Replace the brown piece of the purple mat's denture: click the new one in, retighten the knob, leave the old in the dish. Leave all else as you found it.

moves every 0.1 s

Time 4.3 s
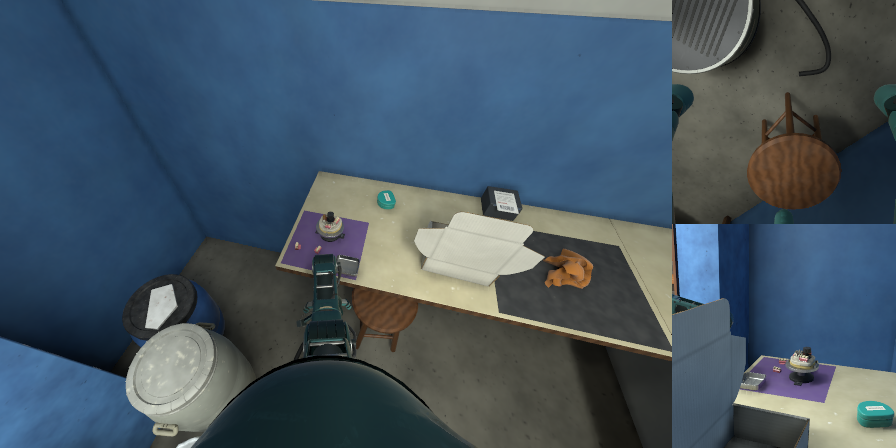C550 R496719332500600500491500600148t500416653i573542653m427542653e498635289

hold
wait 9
R500497500e500497500
R500490500e500490500
R500482500e500483500
R500477500e500480498
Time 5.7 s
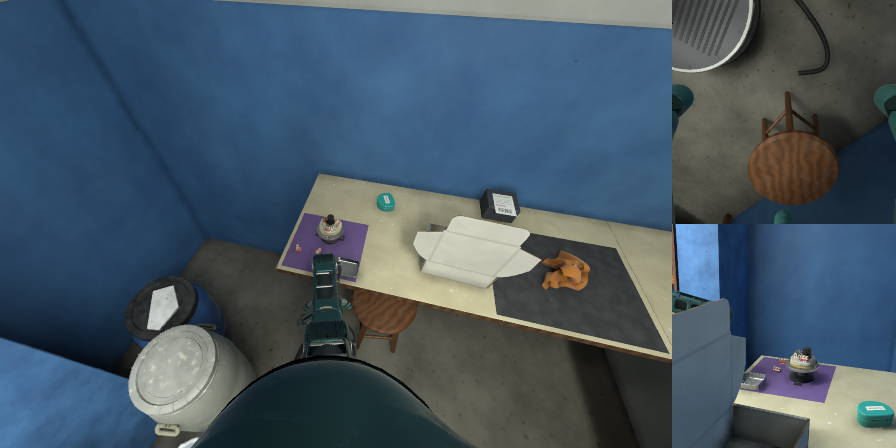C550 R496719332500600500491500600148t500416653i573542653m427542653e498637289

R500476499e500480498
R500479499e500479500
R500486500e500480503
hold
hold
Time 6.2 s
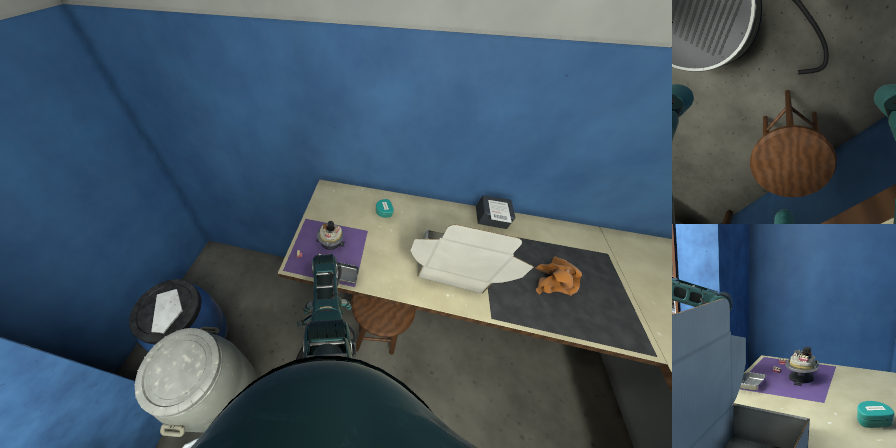C550 R496720332500600500491500600148t500416653i573542653m427542653e498635289

hold
hold
hold
R500497502497496506500t500504500i496498500m504498500
R499493504494493512500t500510500i492495500m508495500
R499484509491495516500t500512500i490494500m510494500
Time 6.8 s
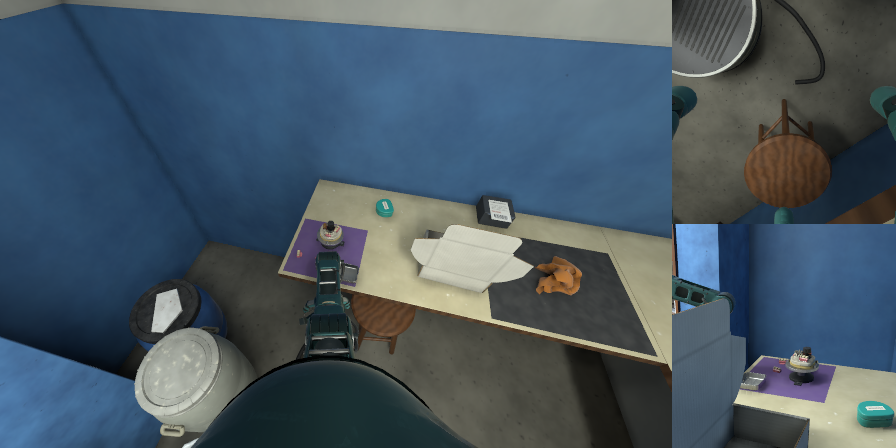C550 R495719333494600497487502599146t500418653i570541653m430541653e499633293

R499477512490498517500t500510500i491495500m509495500
R498473515491506511500t500507500i491495500m509495500
R497475516493518499500t500505500i491495500m509495500
R495480516494526488500t500505500i491495500m509495500
R495486511494527483500t500506500i491495500m509495500
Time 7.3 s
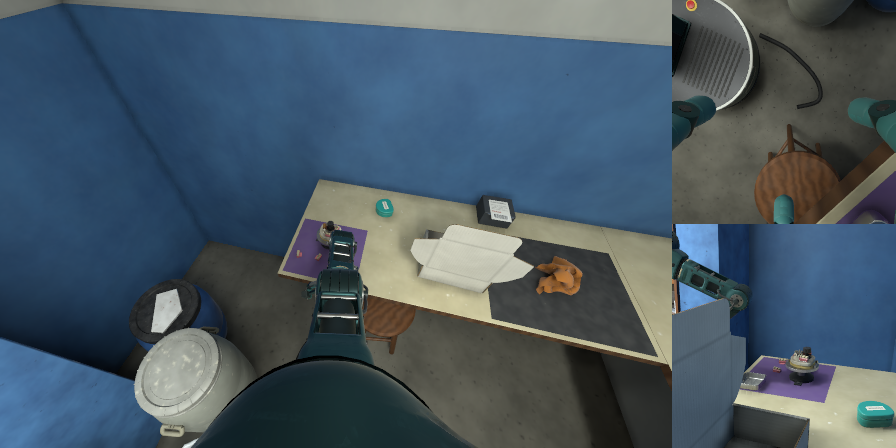C550 R493706340481597486506516599111t500434653i554531653m446531653e503618309

R495488508494526482500t500507500i490495500m510495500
R495490507494526482500t500508500i490494500m510494500
R495491507495527482500t500508500i490494500m510494500
R495491506496527482500t500508500i490494500m510494500
R494491506497528483500t500508500i490494500m510494500
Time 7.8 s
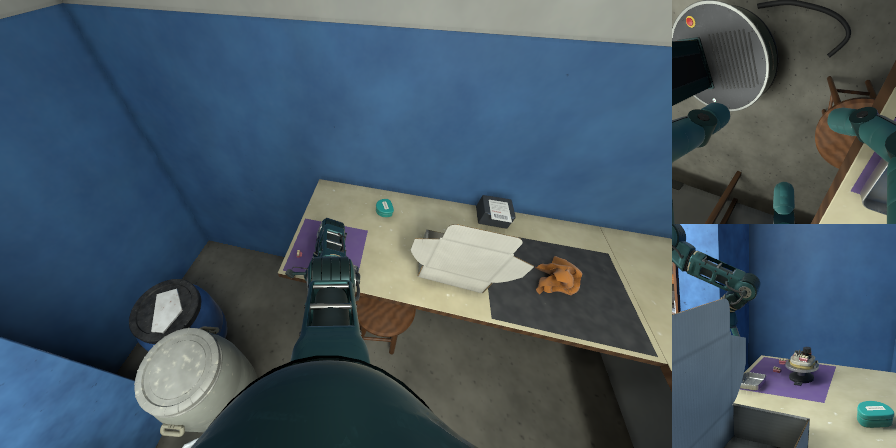C550 R492701343503598480552515584084t500444653i541524653m459524653e499615312

R492492507499529485500t500508500i489494500m511494500
R490493509503530487500t500511500i489494500m511494500
R490494510505530489500t500512500i489494500m511494500
R491493511508530493500t500513500i495497500m505497500
R491492510512530496500t500513499i496498499m504498499
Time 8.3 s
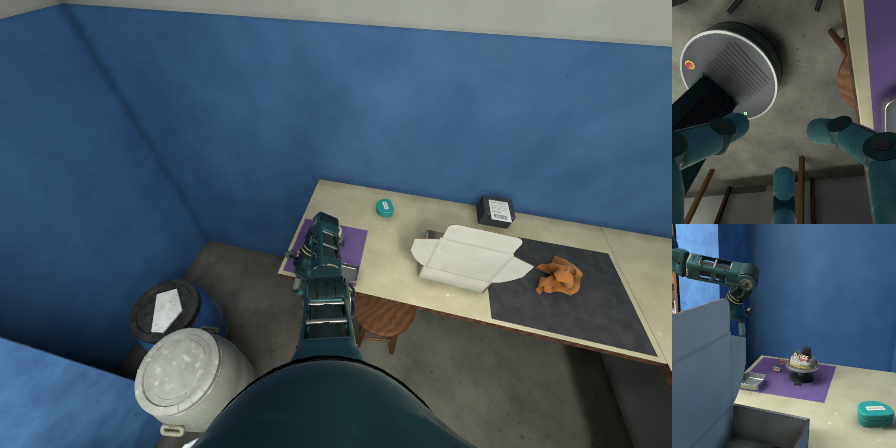C550 R487697349515596478592495539047t500462653i525514653m475514653e498623304

R493490507513530497500t500504499i497498499m503498499
R494489504512530496500t500507497i488493495m512493495
R494488502510531496500t500502500i499500500m501500500
R493490501507532496500t500503501
R493491502506532497500t500502501
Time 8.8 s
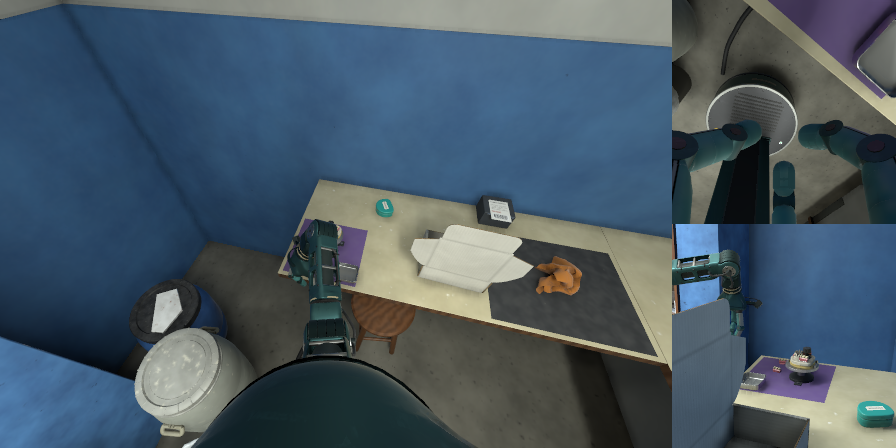C550 R483692351513599489598486487032t500471651i519511651m481511651e497636289

R492492503505532498500t500501500i499499500m501499500
R491493505505532500500t500509497i487493495m513493495
R489493507506532501500t500501500i501501500m499501500
R488494509506531502500t500500501
R487494512507529503500
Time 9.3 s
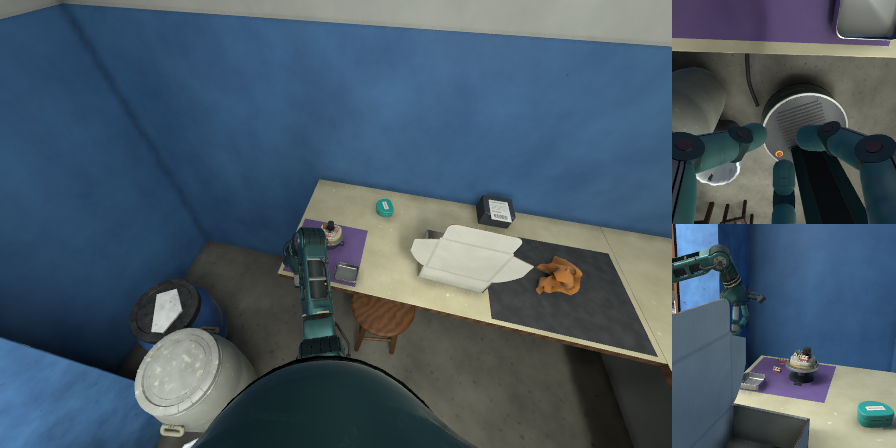C550 R477687355507599493570490429030t500475652i519511651m481511651e495639282

R487495513507525504500
R489496512506520504500
R492497508504513503500
hold
R499500501
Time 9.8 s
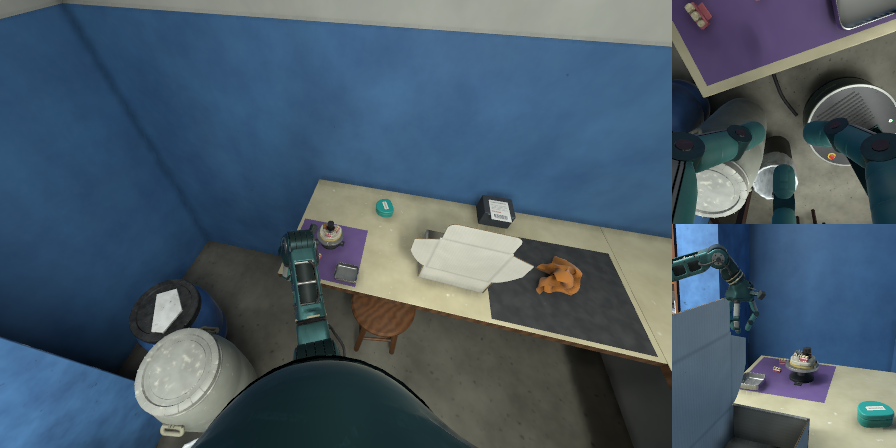C550 R473685360500600500545500411036t500474652i523513652m477513652e493640280

R501500500500500500500
hold
R500500500 B503500498
B514500493
B528500486
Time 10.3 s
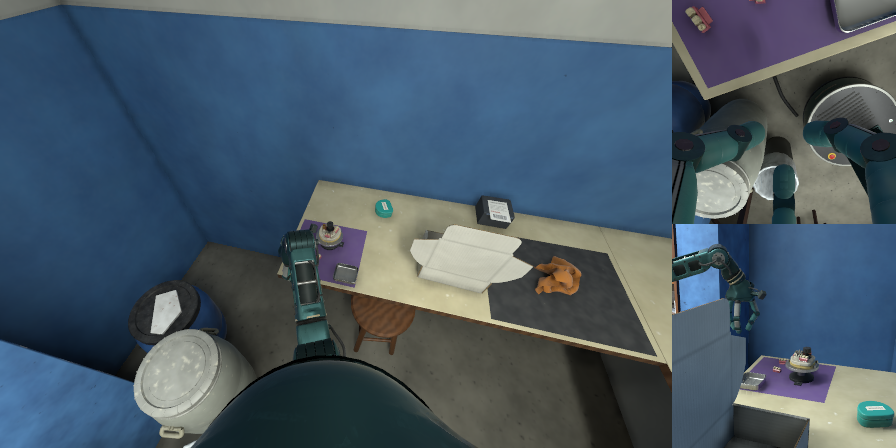C549 R472685361500600501545500411036t500474652i523513652m477513652e493640282

B542499479
R501504506 B552499473
B558498471
B560498470
B559498471
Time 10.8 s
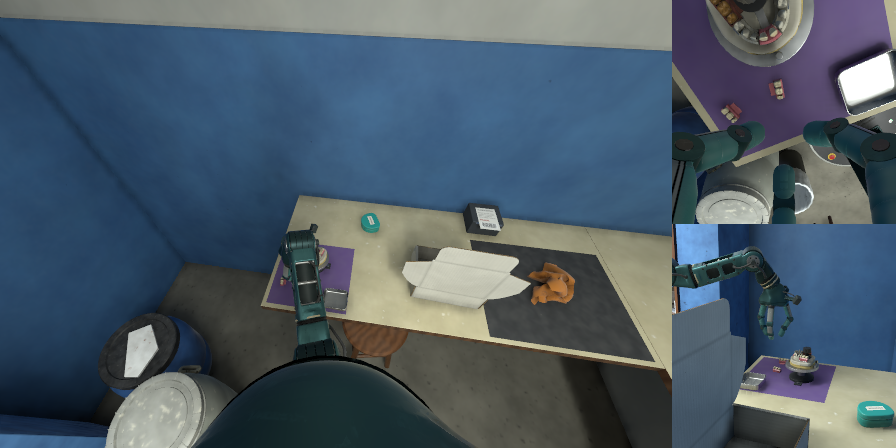C550 R473686359500600500545500411036t500474652i523513652m477513652e494640279

B552499475
B542499479
B530499485
R499498497 B515500492
hold
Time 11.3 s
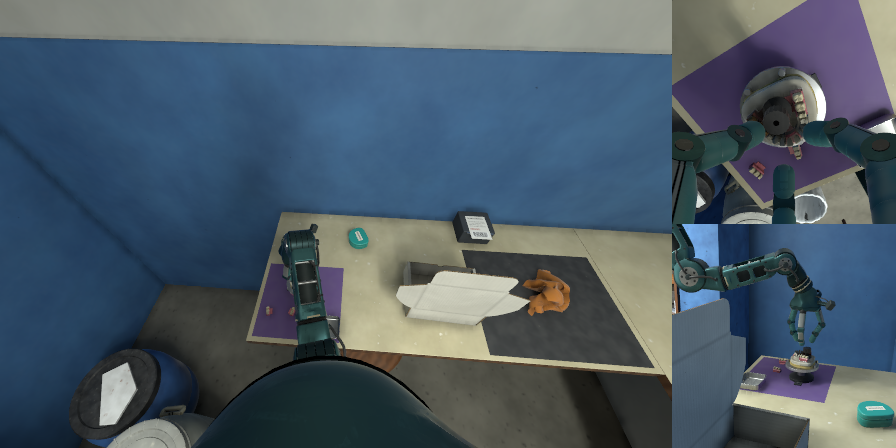C550 R473686359500600499545499411036t500474652i523513652m477513652e494639278

hold
hold
hold
hold
hold
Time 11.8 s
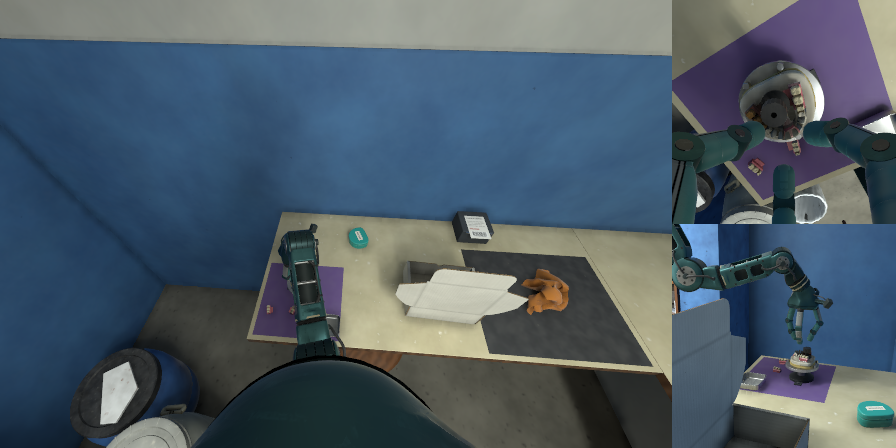C550 R473685360500600500545500411036t500474652i523513652m477513652e493640281

hold
hold
R500503504497503498500t500501500
R500509510493506497500t500502500i499499500m501499500
R500512512492506497500t500508497i491495496m509495496
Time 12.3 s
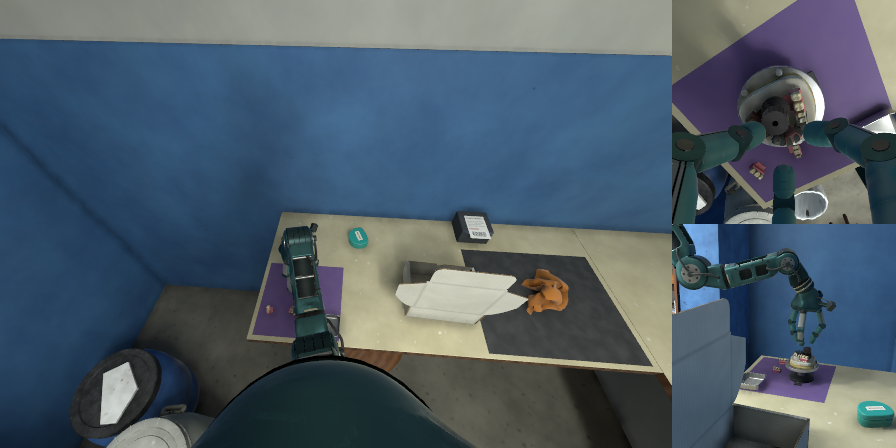C550 R473687362502600495541495409035t500475652i523513652m477513652e492637286

R500513509494505497500t500501500i500500501m500500501
R500511505497503498500t500506498i493496498m507496498
R500508500t500497501i502501502m498501502
Rt500498501
Rt500496502
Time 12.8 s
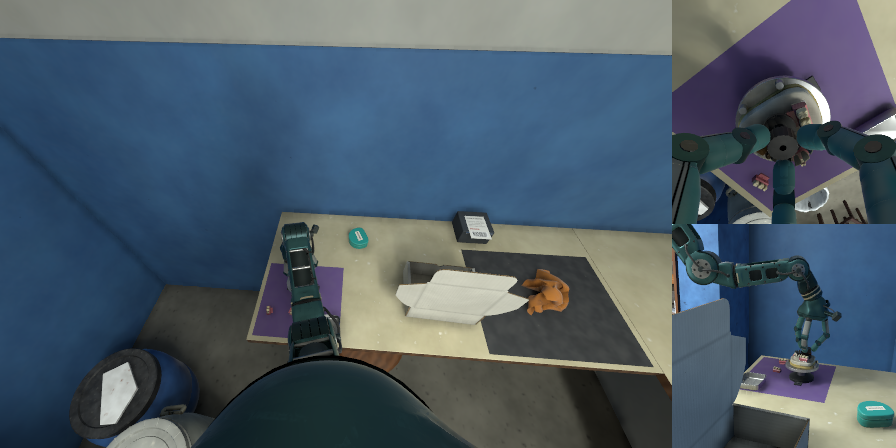C550 R473692364505599489537488408028t500477652i519511652m481511652e491634289

R500501500i502501501m498501501
R500501501
hold
hold
hold
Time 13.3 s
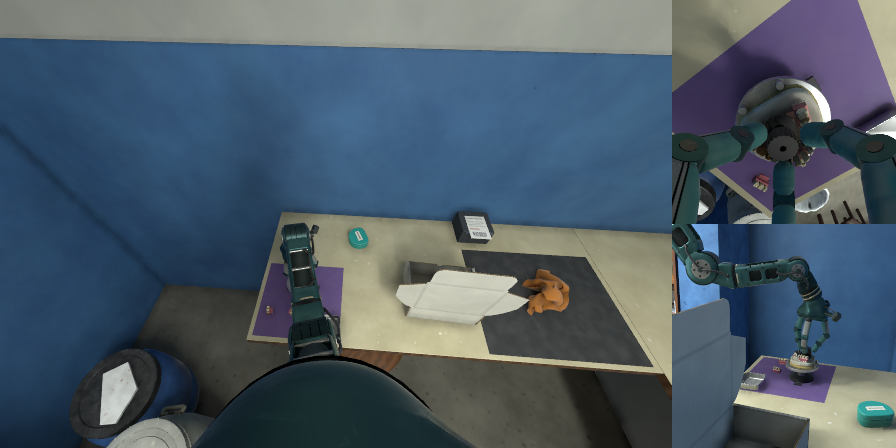C550 R473692364505599489537488408031t500476653i520512653m480512653e491635289

R500499500
hold
hold
hold
Rt500506500i495497500m505497500
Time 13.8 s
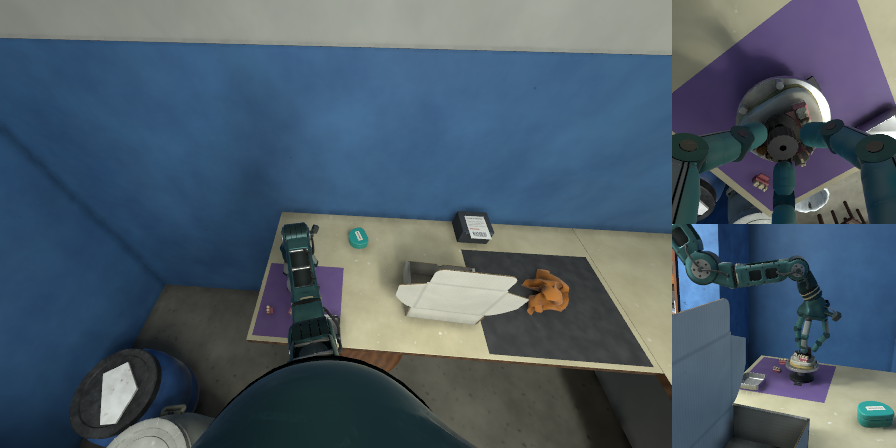C550 R473692364505599489537488408031t500476653i520512653m480512653e491635289

hold
R500500500500499500500t500506500i495497500m505497500
Rt500501499i495497500m505497500
Rt500503499i497499499m502499499
R500500499500495500500t500511495i488493493m511493493
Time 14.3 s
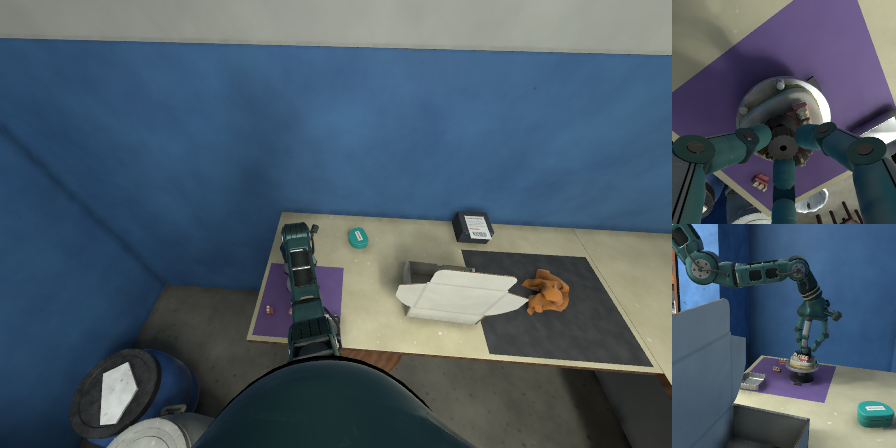C550 R473692364505599489537488408022t500479653i516509654m484509653e491634289

R500500499499476500500t500520490i479488486m521488486
R500500499499456500500t500524487i473484481m526485482
R500500499500446500500i474485482m524486484
R500499499500443501500
R500499499499441501500
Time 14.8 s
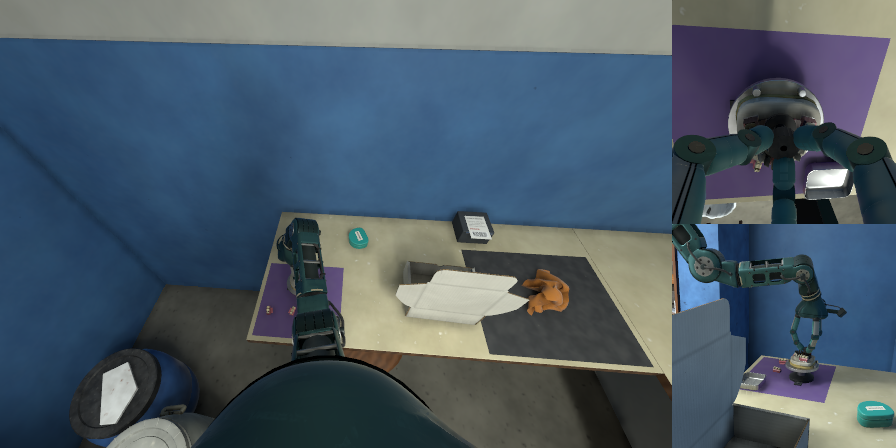C550 R473692363511599494585487448018t500482652i515509652m486508651e493632293

R500499499499441500500t500522489i474484482
R500499499499442500500
R500499499499442500500
R500499499499442500500
R500500499500442500500
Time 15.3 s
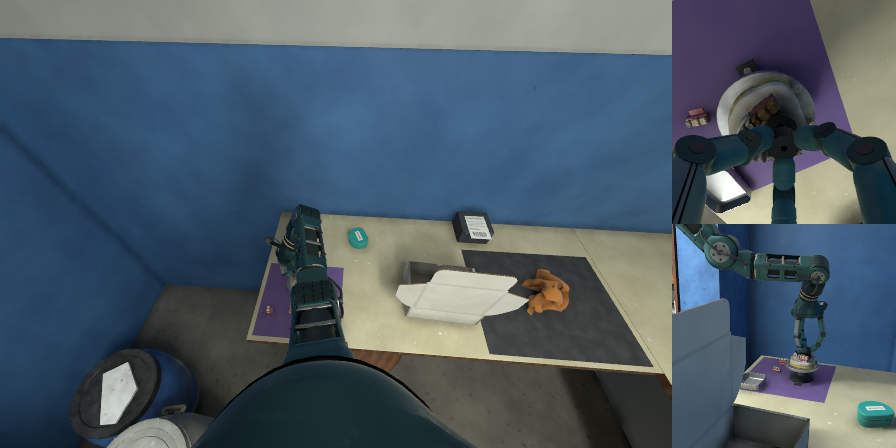C550 R473692364511599507585487550018t500482652i515509652m486508651e491622305

R500500499499442500500
R500499499499442500500
R500499499499442500500
R500500499500442500500
R500500499500441500500
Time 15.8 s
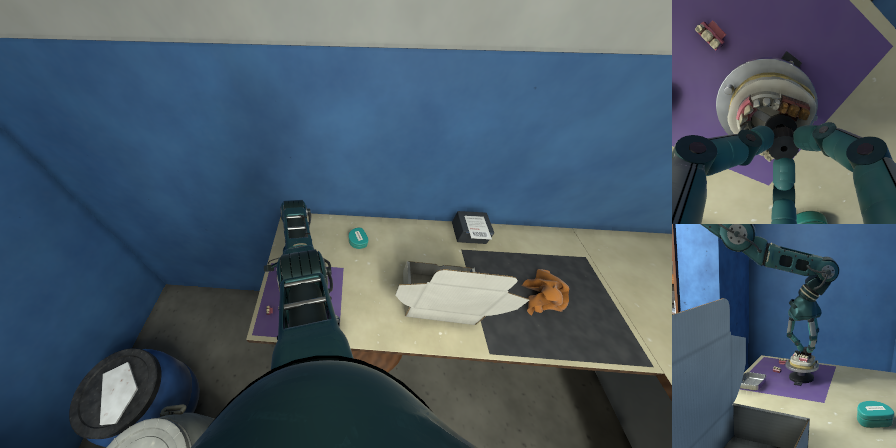C550 R473692364499599512498488599018t500482652i515509652m486508652e486611313

R500499499500441499500
R500500499501441499500
R500500500501442499500i474484481
R500500500501442500500
R500500500501441500500
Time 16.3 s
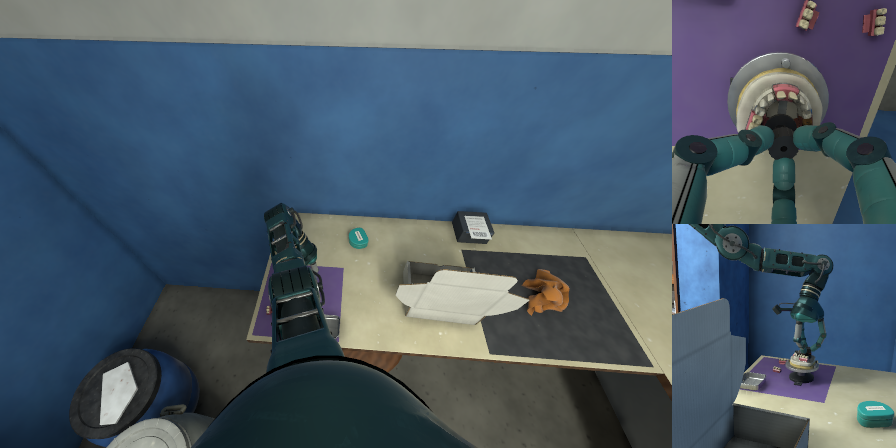C550 R473692364488599504408487536018t500482652i515509652m486508652e482618306

R500500500501441500500
R500500500501442500500
R500500500501442500500
R500500500501441500500
R500500500501441501500
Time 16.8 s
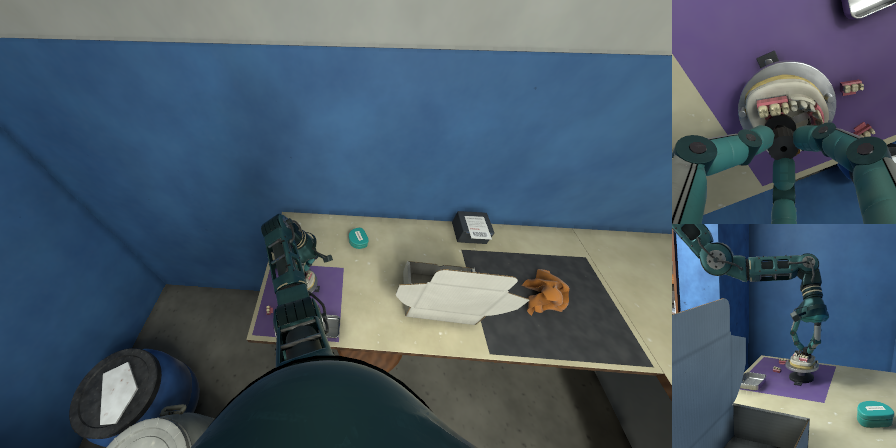C550 R473692364491599490424487436018t500482652i515509652m486508652e485629295

R500500500501441501500
R500500500501442501500
R500500500502446501500
R500500500502466502500
R500500500501487502500
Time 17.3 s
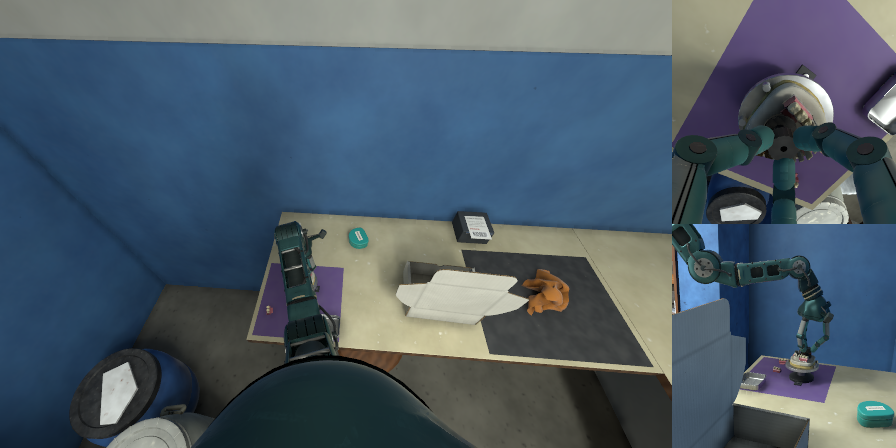C550 R473692364502599487506487401018t500482652i515509652m486508652e489634290

hold
hold
Rt500516492i480487487m519490489
Rt500506498i493495497m507496497
R501500500500501500500t500499500i501500500m499500500
Rt500499500
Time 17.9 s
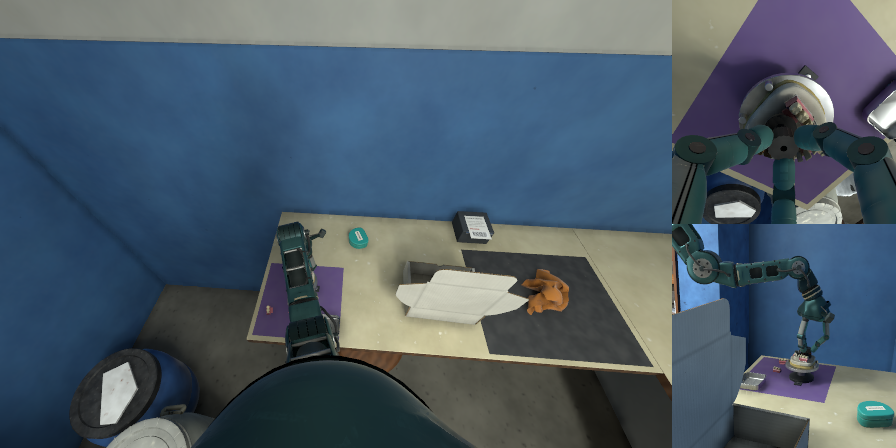C550 R473692364501599488508488401021t500481653i516509653m485509652e490634290

R500501501t500499499i501501499m499501499
R500501501500504500500t500498499i502501499m499501499
R501500500500523500500t500497500i503502500m498501500
R501500499500544500500m498501500
R500500500500555499500t500499500i501501500m498501500
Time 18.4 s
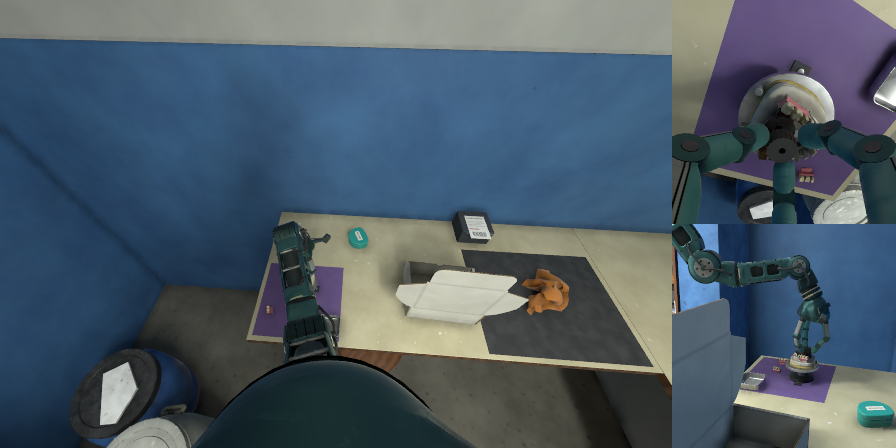C550 R473692364496599488475487404027t500477652i519511652m482510652e488634290

R500499501500558499500m499500500
R500499501500558499500
R500500500500558500500m499501500
R500500500500558500500i501500500
R500499500500558499500
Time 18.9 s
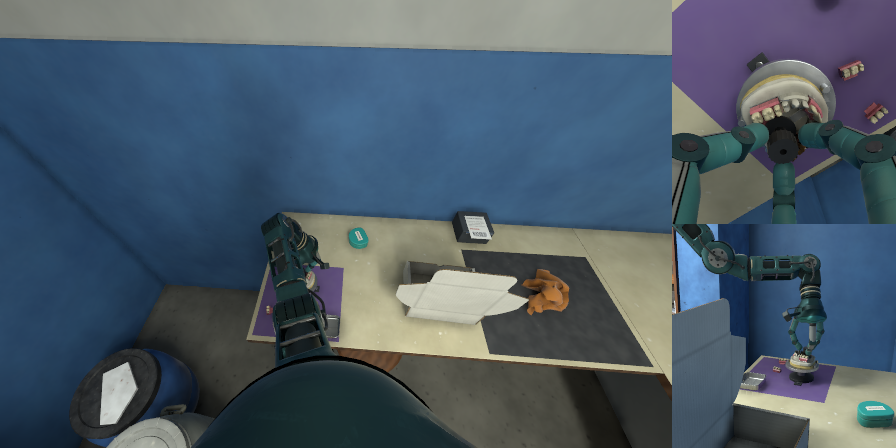C550 R473693364487599497404487476029t500477652i519511652m481511652e483626299

R500499500500558499500
R500499499500558499500
R500500499500558500500
R500500500500558500500
R500499500500558500500
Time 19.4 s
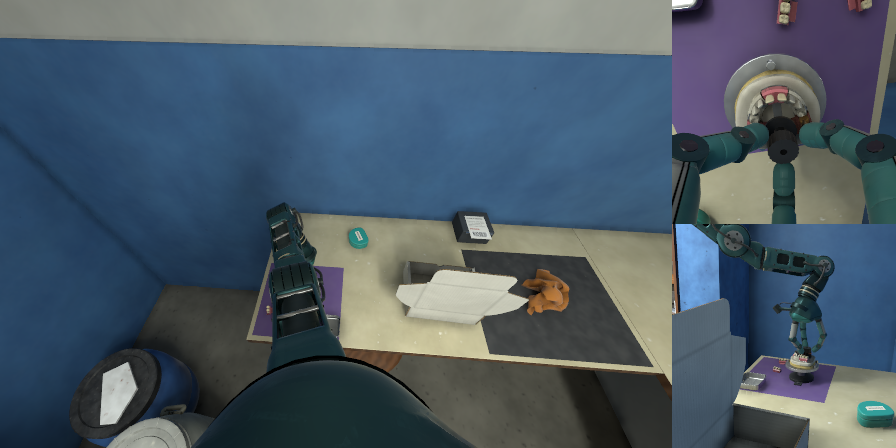C550 R473693364492599510432487573030t500477652i520512652m480511652e483614310

R500499500500558500500
R500500500500558501500
R499499500500558501500
R500500500500558500500
R500500501500557500500
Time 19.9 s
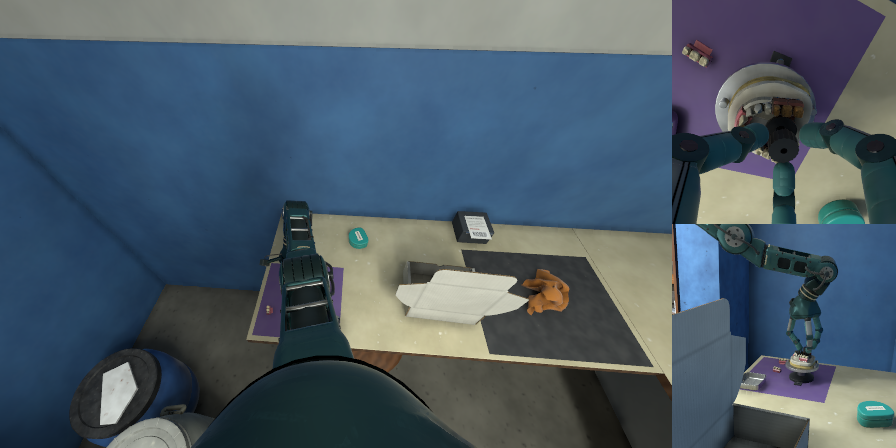C550 R473692364505599512531487594030t500477652i520512652m480511652e488614312

R500500501500557501500
R500500500500558501500
R500501500500558500500
R500501500501558500500
R500500500501558500500
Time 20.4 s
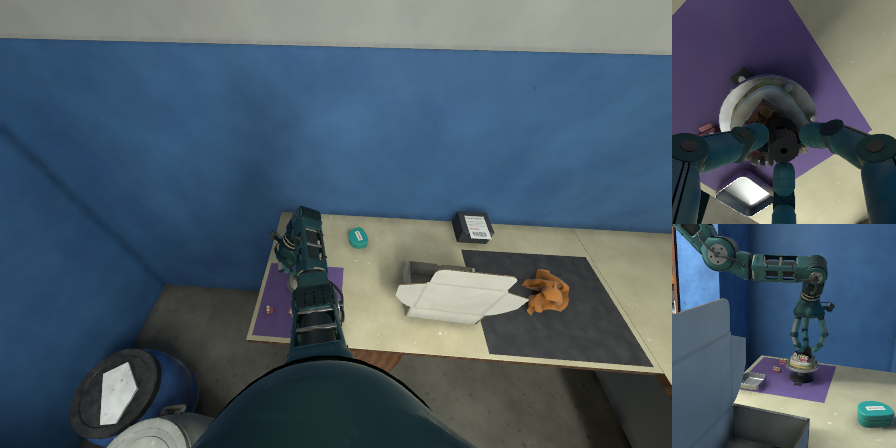C550 R473692364513599502597487519030t500477652i520512652m480511652e492626301

R500500500500558500500
R500500501500558500500
R500500500501558500500
R501500500501558499500
R500500500501554500500
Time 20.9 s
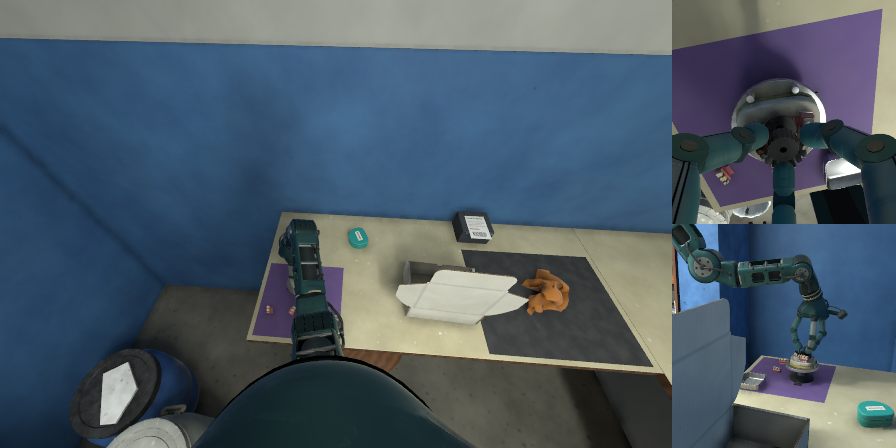C550 R473692364508599490563487423030t500477652i520512652m480511652e492633291

R499500500501534500500
R500500500500513500500
R500501500
hold
Rt500502500i498499500m501499500
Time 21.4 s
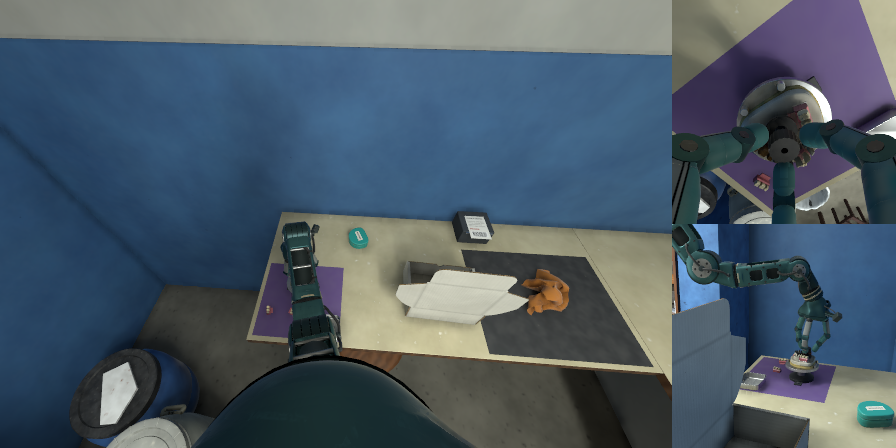C550 R473692364504599488536488408030t500477652i520512652m480511652e491634290

Rt500504500i496498500m503498500
R500500499500499500500t500504500
Rt500504500i496498500m503498500
R500500500500499500500t500499500i501500500m503498500
Rt500501500i499500500m499500500
